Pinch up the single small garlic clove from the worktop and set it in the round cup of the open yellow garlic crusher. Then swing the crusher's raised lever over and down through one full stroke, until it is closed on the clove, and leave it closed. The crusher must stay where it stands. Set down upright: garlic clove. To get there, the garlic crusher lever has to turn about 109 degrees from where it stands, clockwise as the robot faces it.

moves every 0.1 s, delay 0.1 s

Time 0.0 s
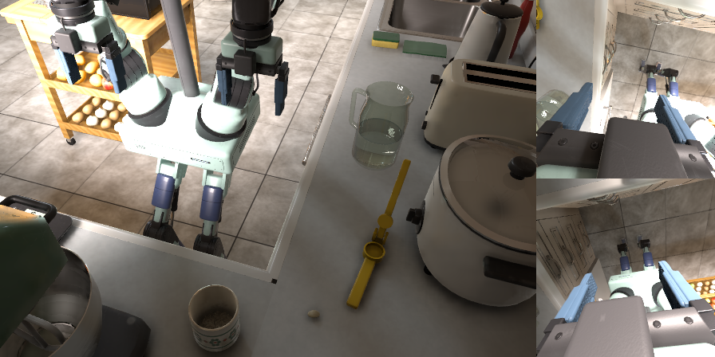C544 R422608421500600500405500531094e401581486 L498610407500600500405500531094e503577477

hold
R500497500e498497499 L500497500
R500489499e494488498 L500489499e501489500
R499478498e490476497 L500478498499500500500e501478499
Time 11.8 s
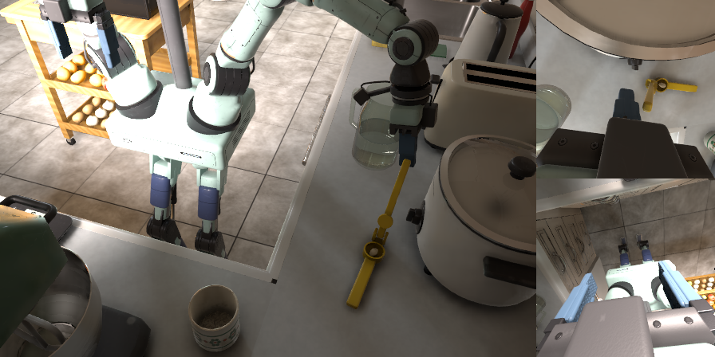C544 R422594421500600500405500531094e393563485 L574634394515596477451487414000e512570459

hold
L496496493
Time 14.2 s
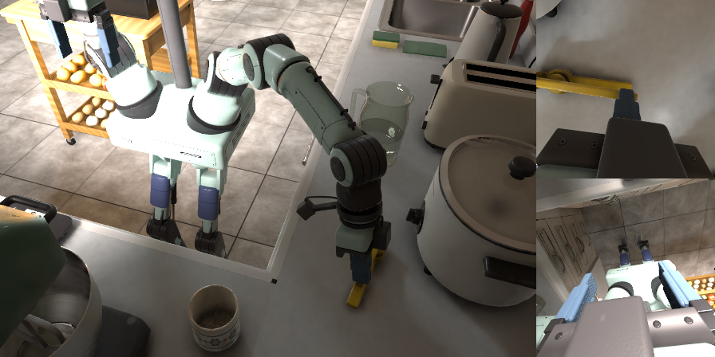C544 R422594422500600500405500531094e393563485 L547655342515596476451486414000e506596423

L498526497
L498523497
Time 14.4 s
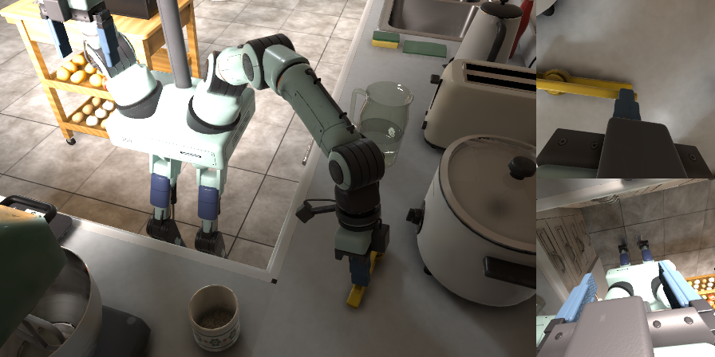C544 R422594422500600499405500531094e393563485 L546657342516596476451486414000e506596423

hold
hold
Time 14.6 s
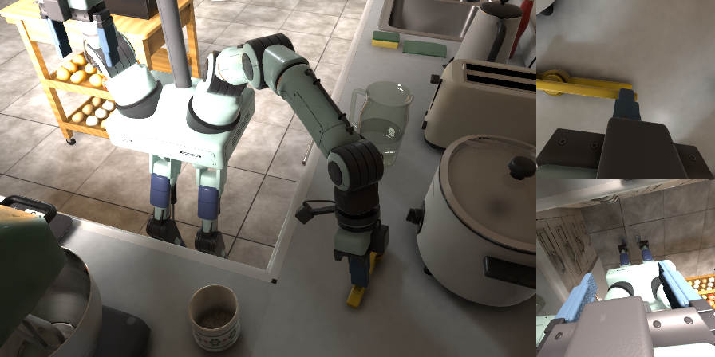C544 R422594422500600499405500531094e393563485 L546657341516596475451486414000e506596423

hold
L499514499
L500507500
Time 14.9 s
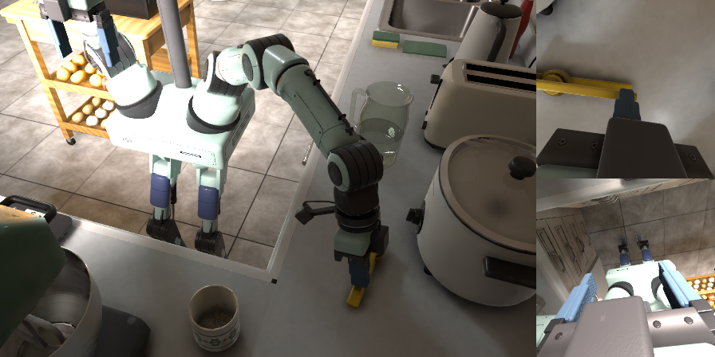C544 R422594422500600499405500531094e393563485 L546657341516596475451486414000e506596423

L500499501
L501492503
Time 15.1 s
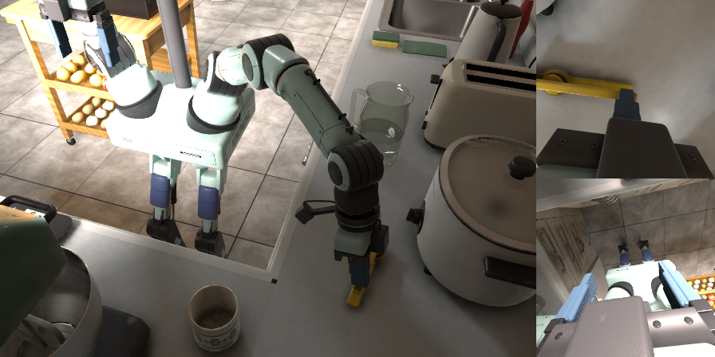C544 R422594422500600500405500531094e393563485 L546657342516596476451486414000e506596423

L501488503
L502486504
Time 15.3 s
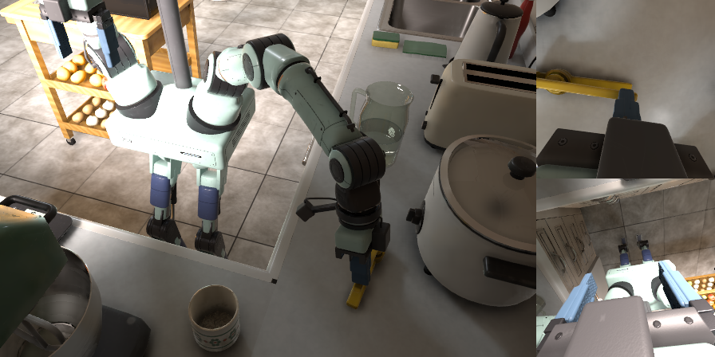C544 R422594421500600500405500531094e393563485 L547655342515596476451486414000e506596424

L502488503
hold
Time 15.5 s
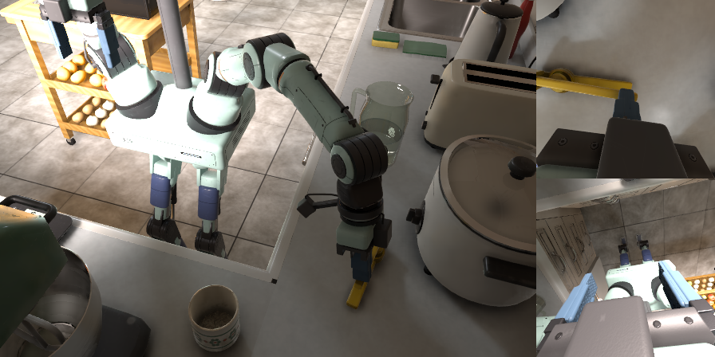C544 R422594421500600500405500531094e393563485 L547653342515596477451487414000e507595424

hold
hold
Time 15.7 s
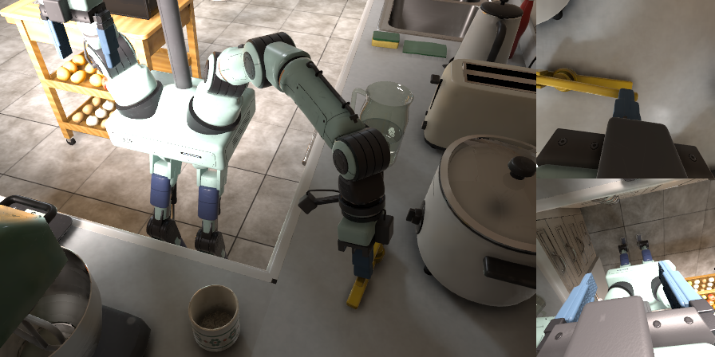C544 R422594421500600500405500531094e393563485 L547652343515596477451487414000e507595424

hold
hold
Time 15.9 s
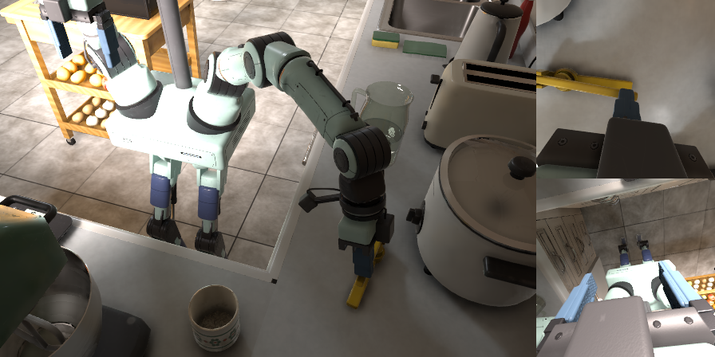C544 R422594421500600500405500531094e393563485 L547651343515596477451487414000e507595424

hold
hold
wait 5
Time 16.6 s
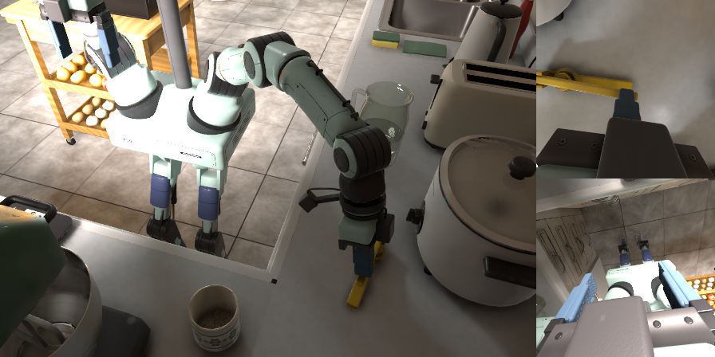C544 R422594421500600500405500531094e393563485 L547651343515596477451487414000e507595424

hold
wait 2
L499507499
